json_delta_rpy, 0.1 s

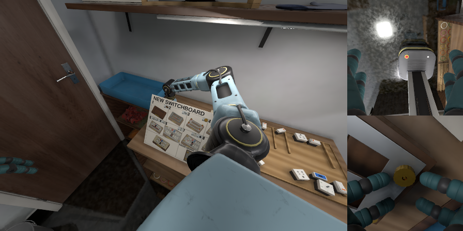R 466 -541 42, 5 -6 -100, 72 70 -1, 32, tips 18 -24 109, 19 24 109, -19 21 108, -19 -21 108. L 523 142 271, 0 0 -100, 0 -100 0, 112, tips 19 66 131, 19 -66 131, -19 -66 131, -19 66 131. Base. Head -54 46. Camera 101 -67 623, 40 -57 -72, -81 -58 0

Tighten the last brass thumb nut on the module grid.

{"right": {"position": {"x": 1.0, "y": 4.2, "z": -0.1}, "rotation": {"roll": 0.0, "pitch": -0.1, "yaw": 12.2}, "grip": 0.29}}
